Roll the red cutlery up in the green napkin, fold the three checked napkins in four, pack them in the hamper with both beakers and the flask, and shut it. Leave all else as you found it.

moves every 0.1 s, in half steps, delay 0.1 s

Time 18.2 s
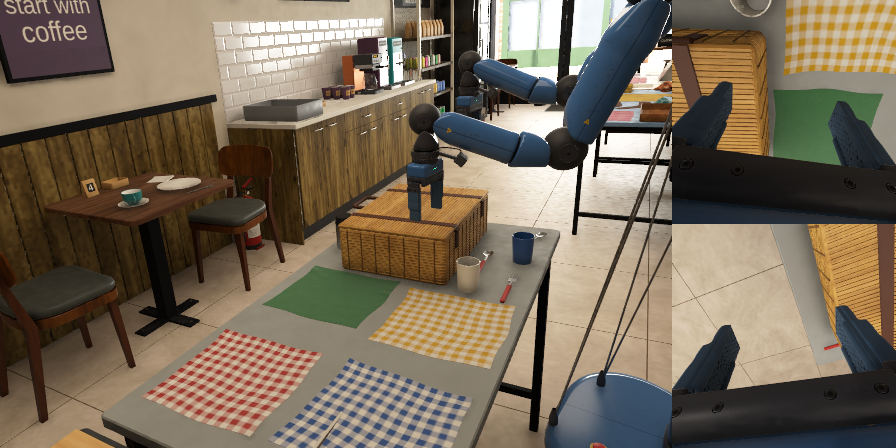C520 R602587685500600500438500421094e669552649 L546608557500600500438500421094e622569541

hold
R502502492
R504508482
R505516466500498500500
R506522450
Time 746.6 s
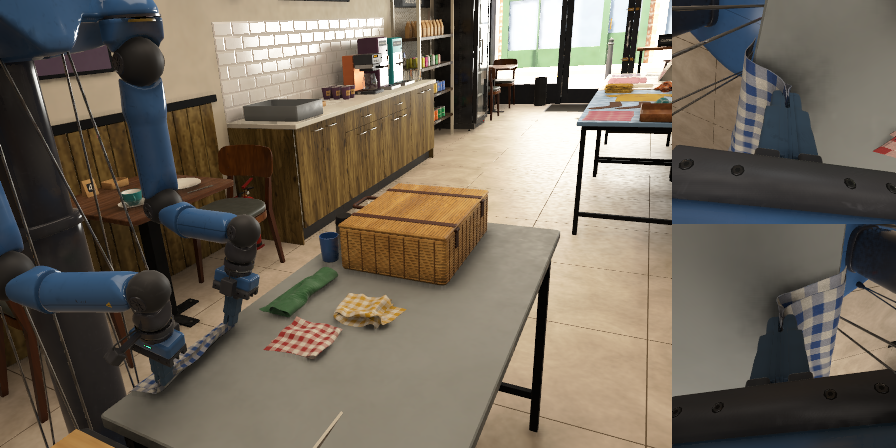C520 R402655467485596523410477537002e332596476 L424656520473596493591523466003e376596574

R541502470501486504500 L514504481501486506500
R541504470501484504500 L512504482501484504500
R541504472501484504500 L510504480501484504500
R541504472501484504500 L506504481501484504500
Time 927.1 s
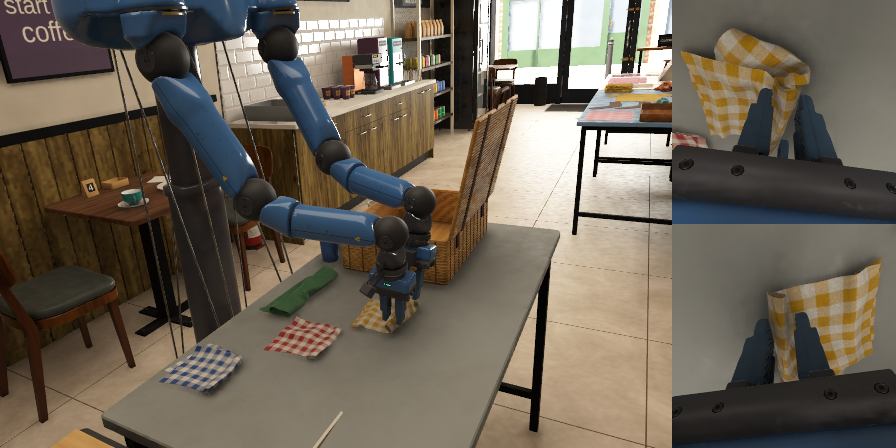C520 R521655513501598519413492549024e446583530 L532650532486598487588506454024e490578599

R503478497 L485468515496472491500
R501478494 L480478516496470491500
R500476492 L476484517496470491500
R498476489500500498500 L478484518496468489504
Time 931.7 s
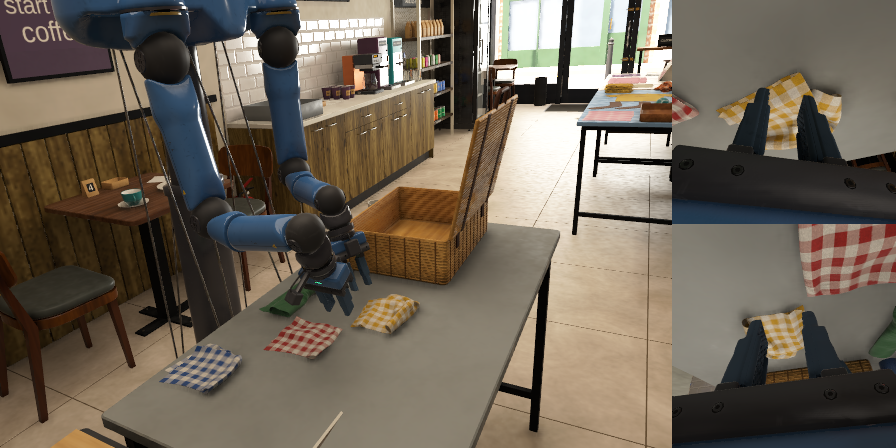C520 R491637498521591537413500549036e420592530 L503650545526594476589486543029e458595633

L507504504511530504497
L505504503511530506497
L505504503511530506500
L507506504511530504500
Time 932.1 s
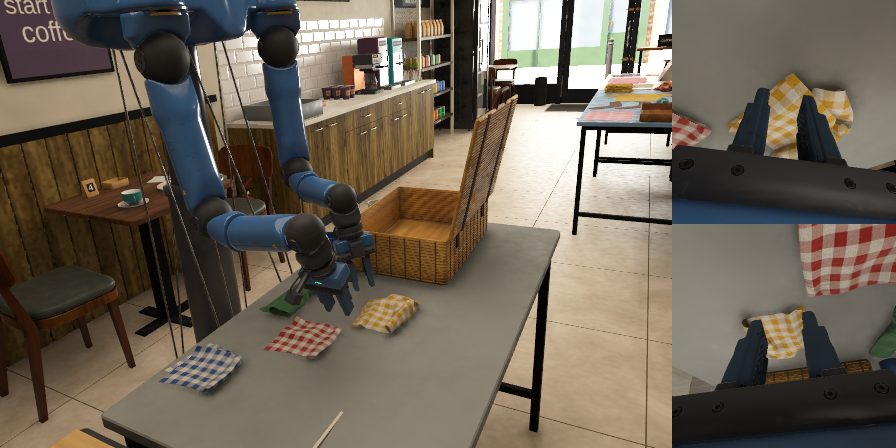C520 R491637498521591537413500549036e420592530 L505650545517597480597487521029e461594629

L508506502509530506500
L508508502509530506500
L508506502509530506500
L507506504509530506500
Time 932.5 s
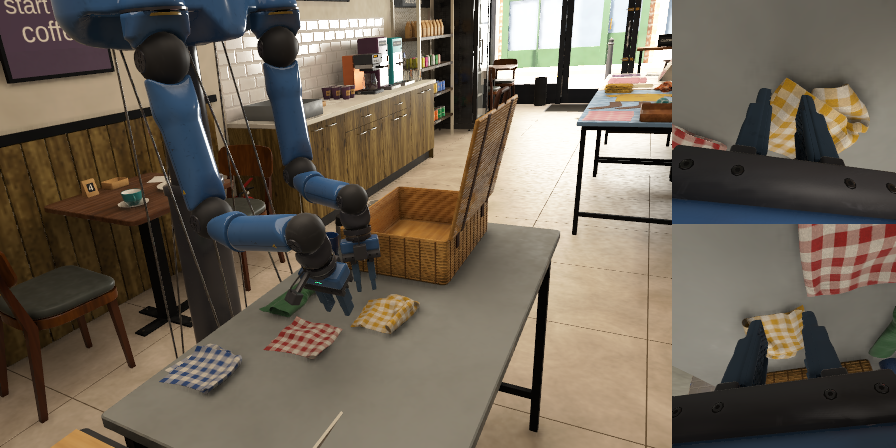C520 R491637498521591537413500549036e420592530 L507652546509598485600491496026e464593625

L507506504509530506500
L507506504509530506500
L505508503509526506500
L506516501507522504500
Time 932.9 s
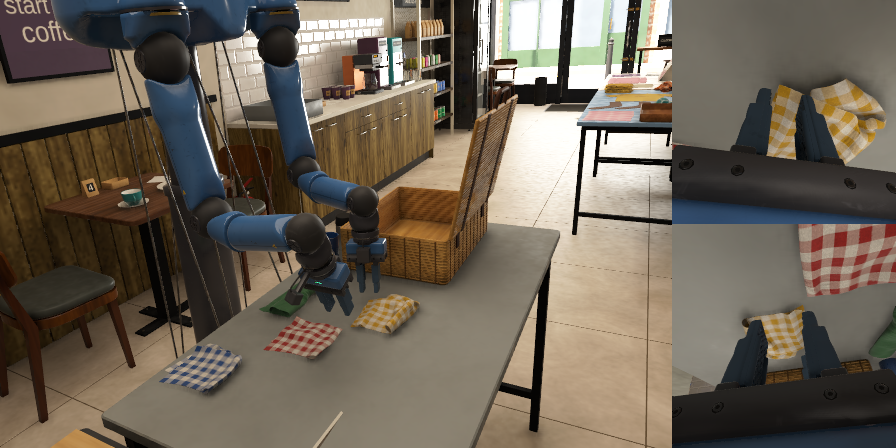C520 R491637498521591537413500549036e420592530 L509654546501600491596497473026e467592621

L504522501503516503500
L502522502502508500500
L502520502
L500518500
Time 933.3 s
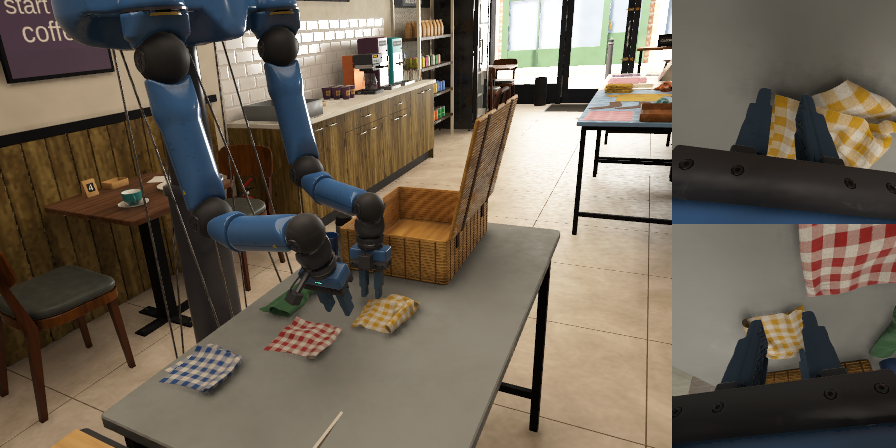C520 R491637497521591537413500549036e420592530 L509658547498600494592500461026e469591618

L500518500500500500500
hold
hold
hold
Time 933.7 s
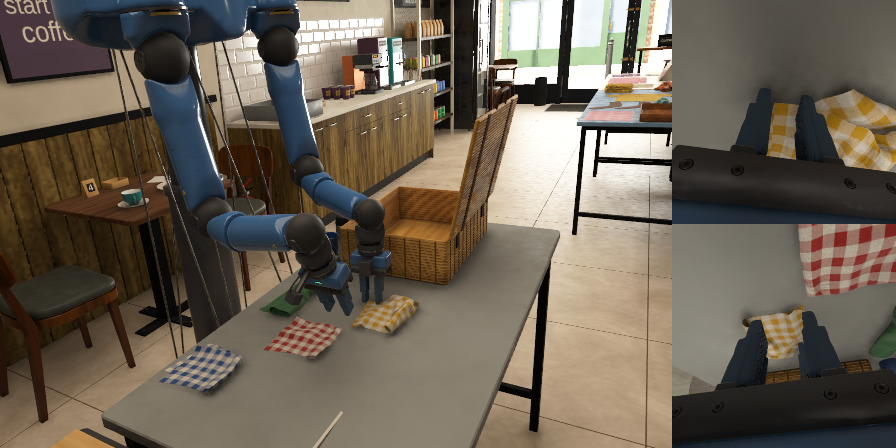C520 R491637498521591537413500549036e420592530 L509661547498600495592500461026e470591617

L500500500
L500500500500500500494
hold
hold
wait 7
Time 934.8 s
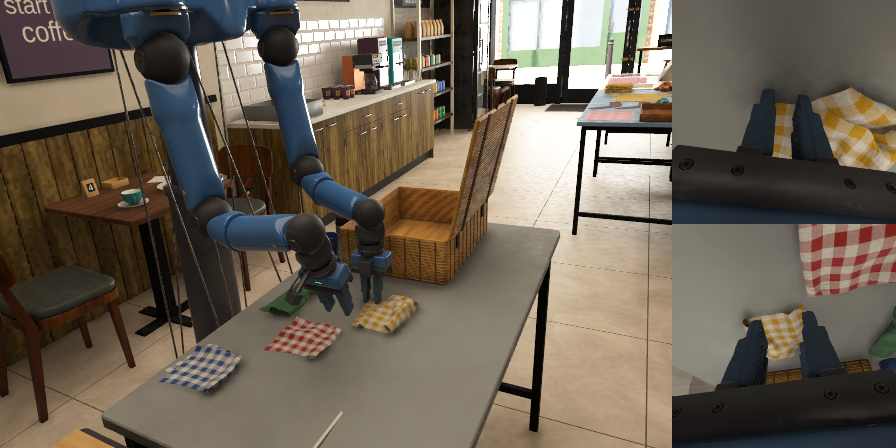C520 R491637498521591537413500549036e420592530 L510661547498600495592500461020e470591617

hold
hold
hold
hold
hold
hold
hold
hold
hold
hold
hold
hold
hold
hold
hold
hold
hold
hold
hold
hold
hold
hold
hold
hold
hold
hold
hold
hold
hold
hold
hold
hold
hold
hold
hold
hold
hold
hold
hold
hold
L500500500500500500492
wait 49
L500500500500500500495
hold
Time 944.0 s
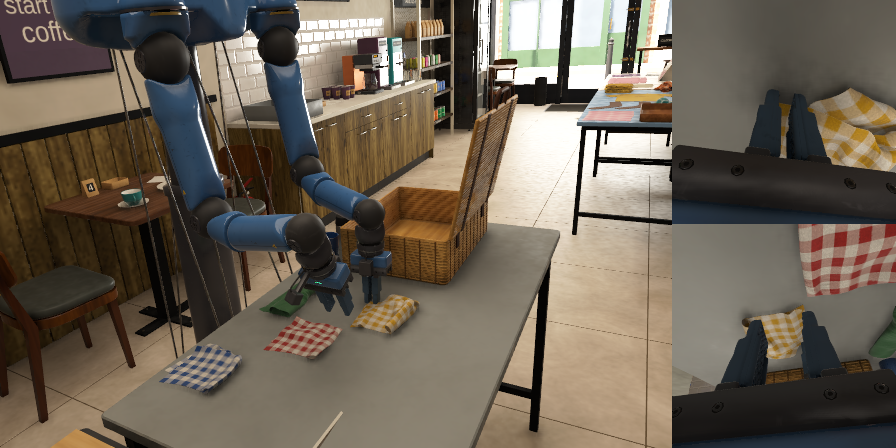C520 R491637498521591537413500549036e420592530 L510661547498600495592500461012e470591617

hold
hold
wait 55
L500496500
L502486498
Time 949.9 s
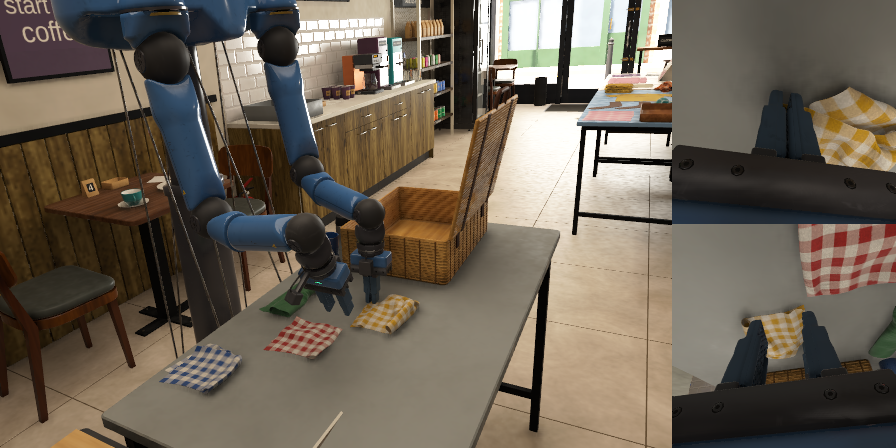C520 R491637498521591537413500549036e420592530 L510661547498600495592500461006e470591617

L503480497502500498495
L503476497504500499500
L505474495504500499500
L507474495504500499500
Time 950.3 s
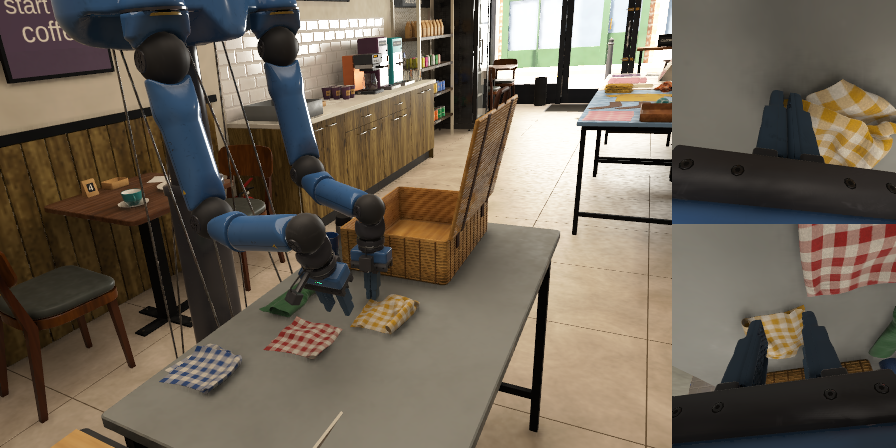C520 R491637498521591537413500549036e420592530 L510657546498600496592500461005e470591616

L507478495504500499500
L505484497502500498500
hold
hold
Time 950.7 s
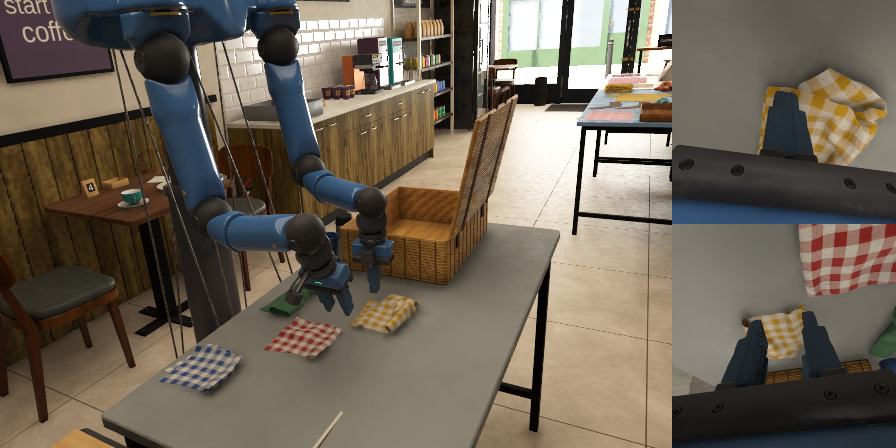C520 R491637497521591537413500549036e420592530 L512653545499600499592500461000e471590614

L496506501500500500512
L492514500500500500524
L490520500502500498500
L490520498502500498529
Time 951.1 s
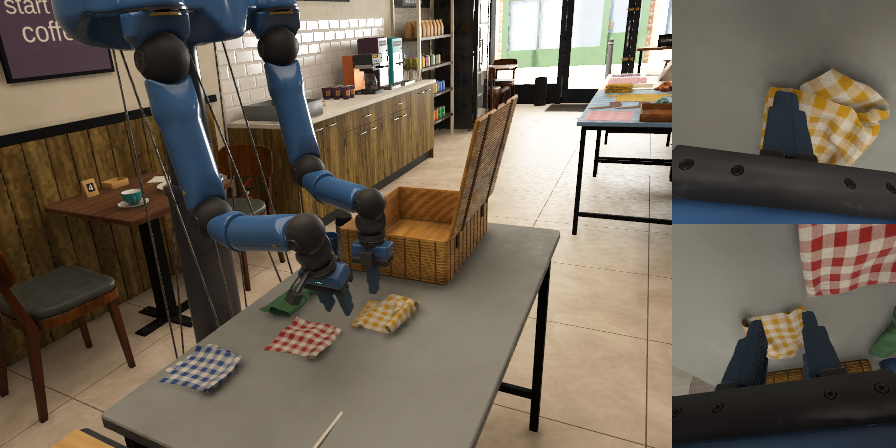C520 R491637498521591537413500549036e420592530 L511654545500600499592500461000e471590615

L492518498
L496516501
L496518501
L496516499
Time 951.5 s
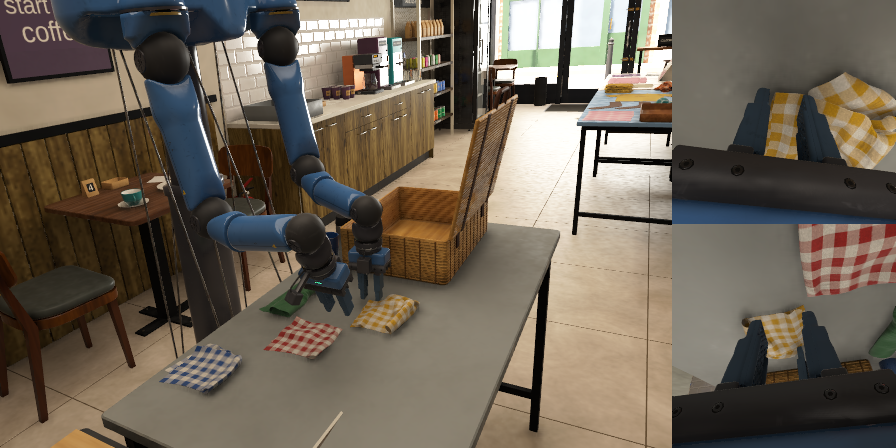C520 R491637497521591537413500549036e420592530 L509658545500600500592500461029e470590614

L498514500
L498512500
hold
hold
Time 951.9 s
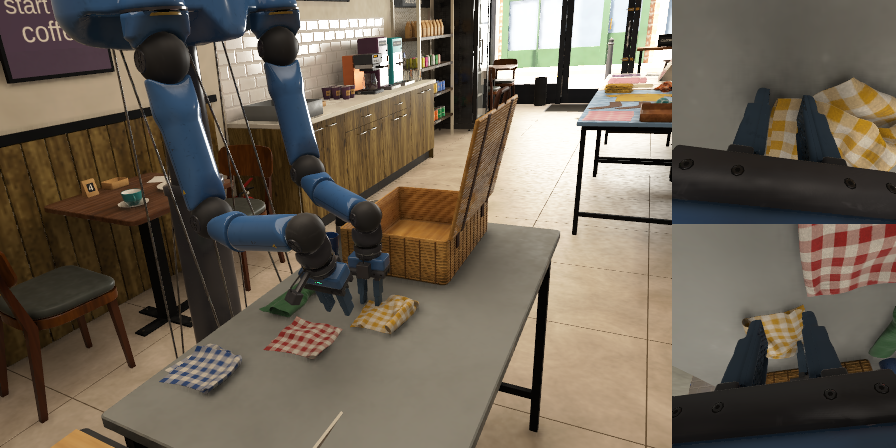C520 R491637498521591537413500549036e420592530 L509661545500600500592499461029e470590614

L500504502
hold
hold
L500504502499500496500
L500506502496500491495
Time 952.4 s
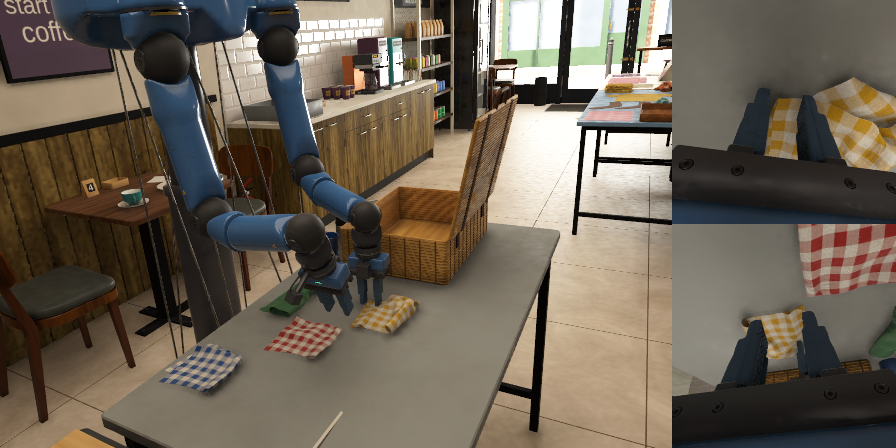C520 R491637498521591537413500549036e420592530 L509661545501600499592499461029e470590614

L500504502495500493500
hold
hold
L502504500
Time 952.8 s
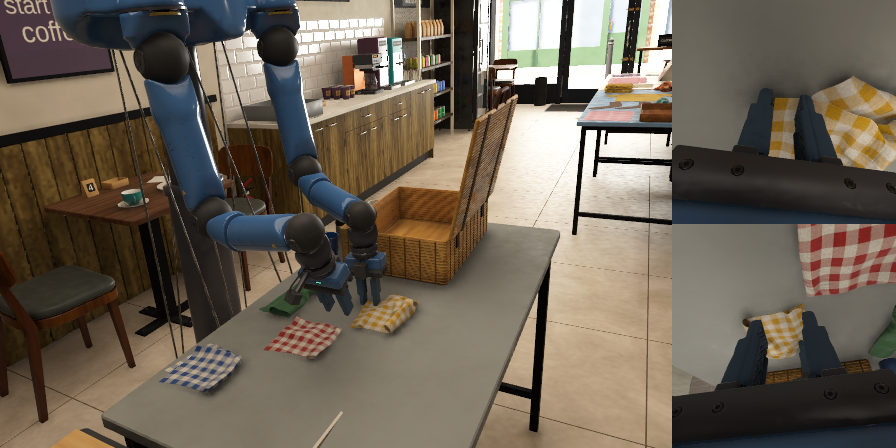C520 R490637498521591537413501549036e420592530 L508661545505600497592494461024e468591616

L502504500500500498494
hold
hold
L504504501500500500493
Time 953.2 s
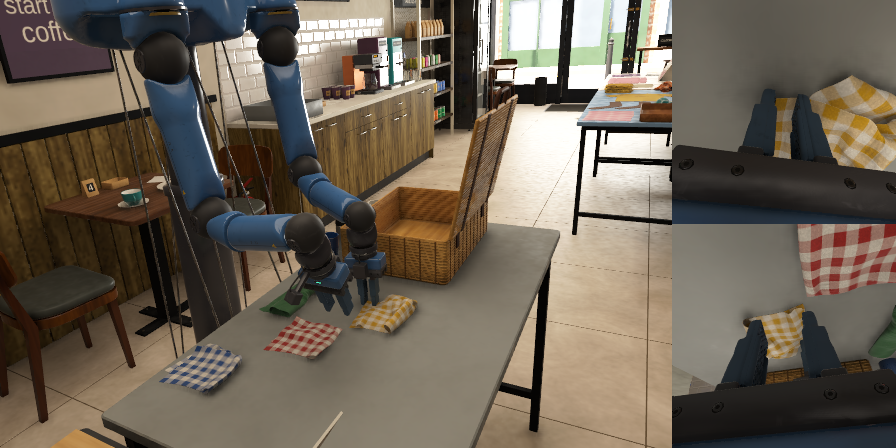C520 R491637498521591537413501549036e420592530 L508662545505600497592494461019e468591616

hold
L502504500
L500504500500500500494
L500504502500500500494
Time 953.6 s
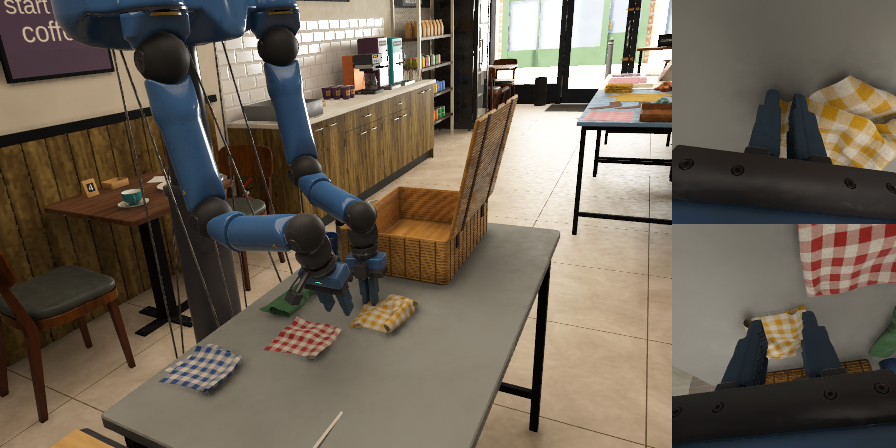C520 R491637498521591537413500549036e420592530 L509661545505600497592494461007e468591616

L500504502500500500495
hold
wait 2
L502494500502500502500
L504484501503500505500
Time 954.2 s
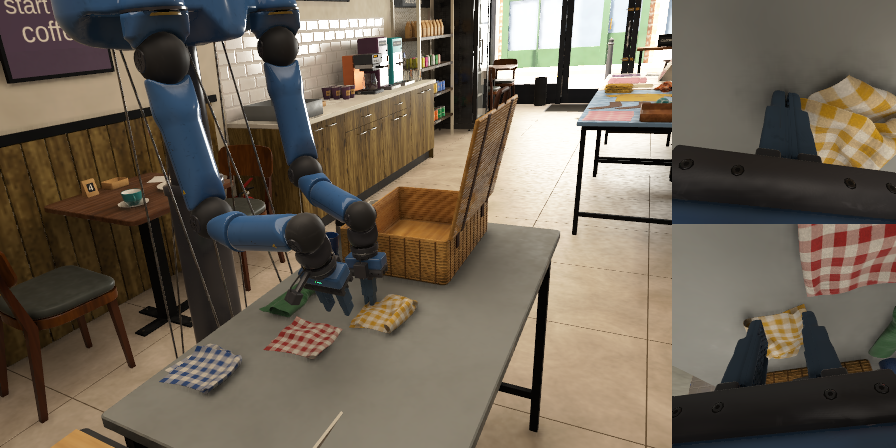C520 R491637498521591537413500549036e420592530 L508661545505600497592494461002e468591616

L506476499505500507500
L507474497505500505500
L507472495505500503500
L509468494504500501500
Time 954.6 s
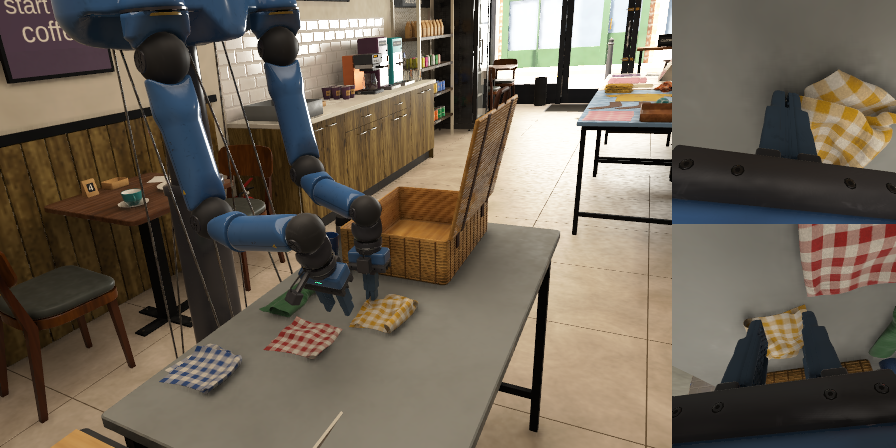C520 R491637497521591537413500549036e420592530 L510657544501600500592499461002e470590614

L514468493504500499500
L514470493504500499500
L512472492504500499500
L509478494504500499500
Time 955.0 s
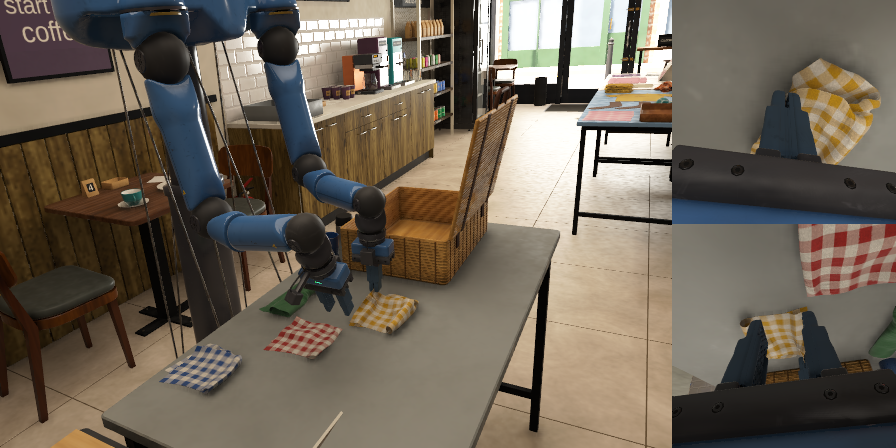C520 R491637498521591537413500549036e420592530 L512650543502600503592500461002e472589611

L505488497502500498500
hold
hold
R496502507 L507492497496500501500
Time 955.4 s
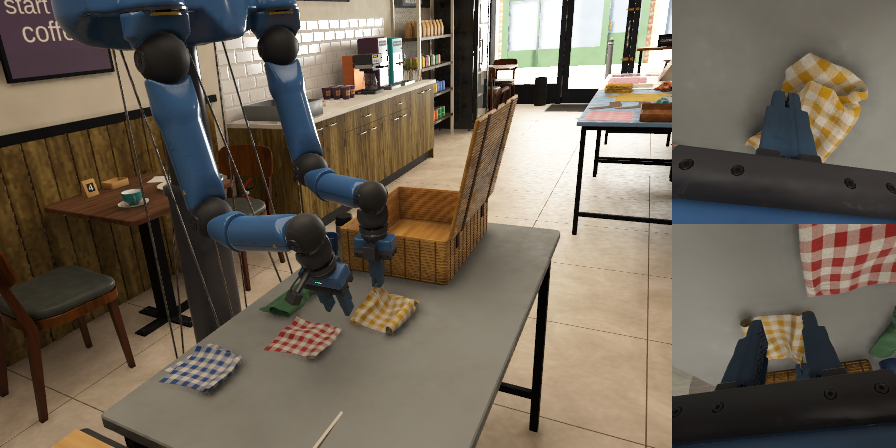C520 R491637497521591537413500549036e420592530 L514647542503600505592499461002e473588609

R495504513 L513482495491500504500
R494506519 L518474492489500506500
R493506523500500500497 L521470488484500507500
R490508527 L526470485482500506500
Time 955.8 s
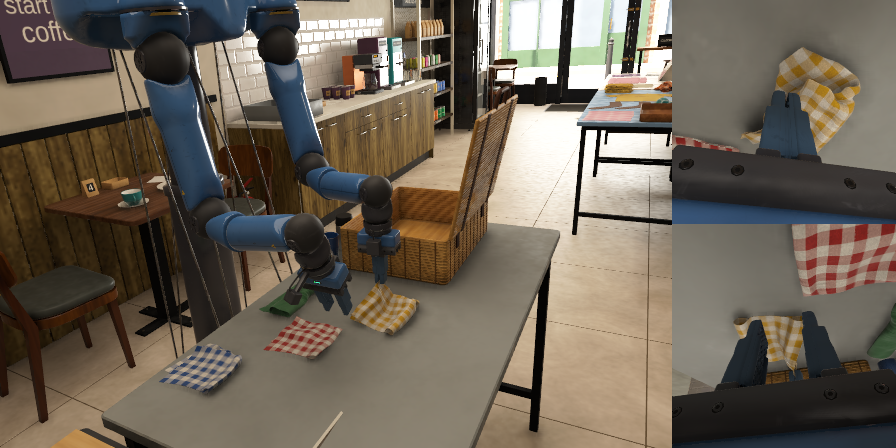C520 R490638500521591537413500549036e419593532 L516644541500600499592499461002e474588610

R490510527 L528472485482502506500
R492508527 L530476484484500509500
R490508527 L532480482482500508500
R491508525 L533482480482500506500
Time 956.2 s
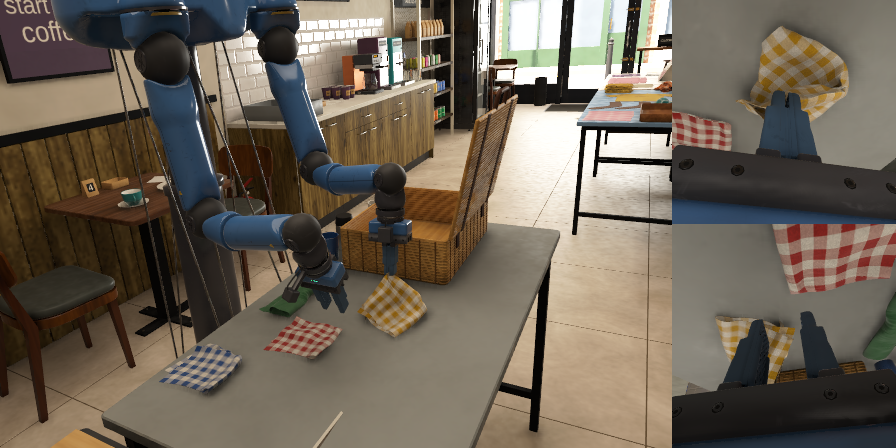C520 R488640506521591537413500549033e415594536 L522638537494599486592500461002e478587610

R491508525500500500497 L532484482482500506500
R494506519 L526486485486500507500
R495504513 L518490492491500504500
L509496496496500501500
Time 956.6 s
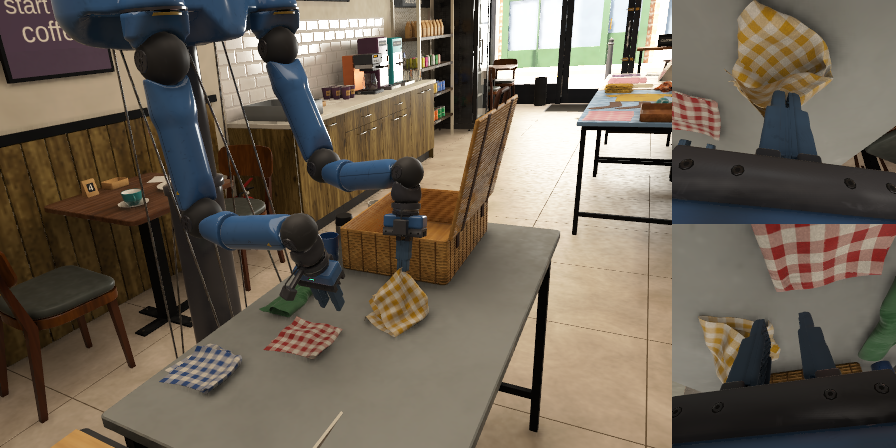C520 R486642511521591536413500549030e412595539 L529634533489596474592500461002e483585609

L502498498
R500500500
hold
hold
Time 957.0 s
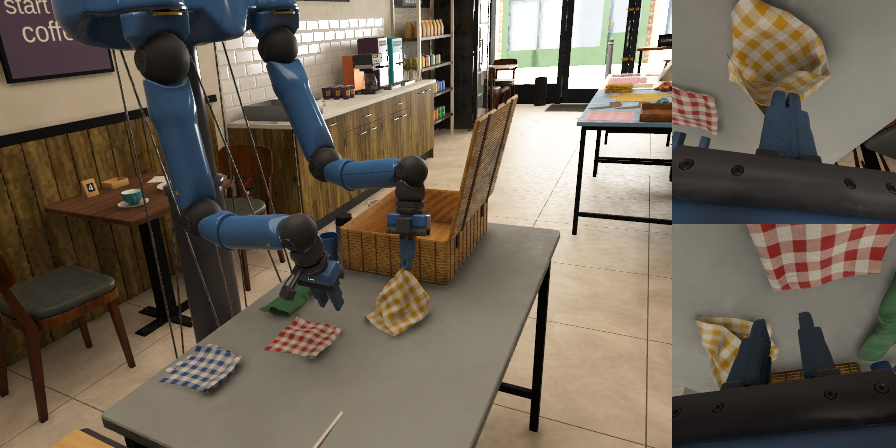C520 R486642512521591537413500549030e411595540 L530634533488595472592500461002e484584609

hold
hold
R507504508498500500500 L505502495
R515508517496500501497 L514502493498500498500
R523510525494498501500 L521502490499500494500
